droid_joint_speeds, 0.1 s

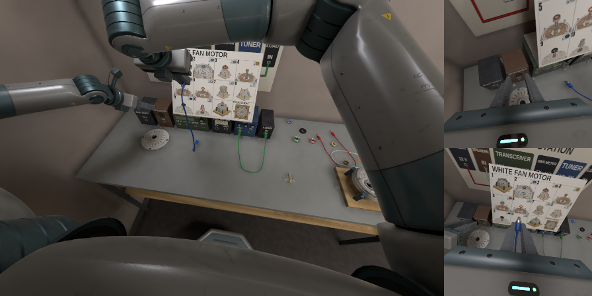R joints 109 -12 -89 93 -114 96 103, 588 218 390, 68 1 -73, 1 -100 0, 15. L joints 107 77 -121 114 -120 40 42, 649 458 200, 65 -11 -75, -18 -98 0, 37. Torso joints 748. Base. Camera 128 15 664, 58 9 -81, 15 -99 0

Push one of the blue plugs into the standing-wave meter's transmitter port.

[-0.25, -0.04, -0.12, 0.39, -0.03, 0.03, 0.37, 1.00, 0.00, 0.00, 0.00, 0.00, 0.00, 0.00, 0.00, 0.71, 0.000, 0.000, 0.000, 0.00]
